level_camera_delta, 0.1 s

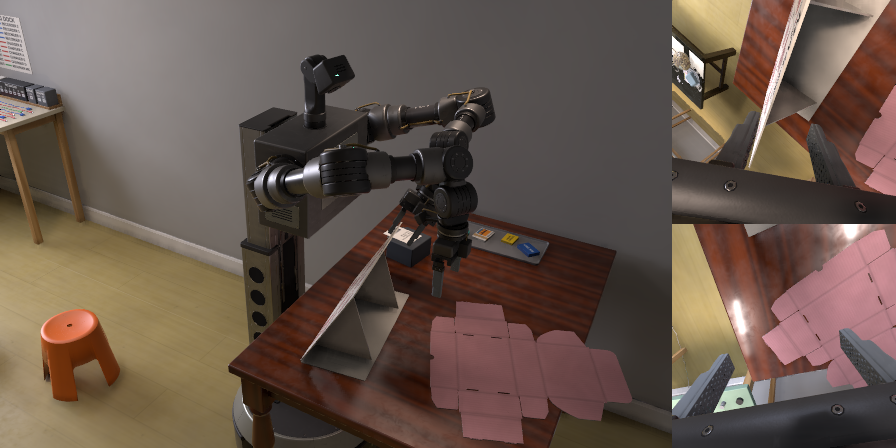R 264 823 1185, 0 100 0, 49 0 87, 110. L 186 866 1454, -53 83 -18, 84 48 -24, 50. Base. Camera 1184, 0 50 87, 100 -1 0

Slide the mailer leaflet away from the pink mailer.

R500500500 L482506491494508503500
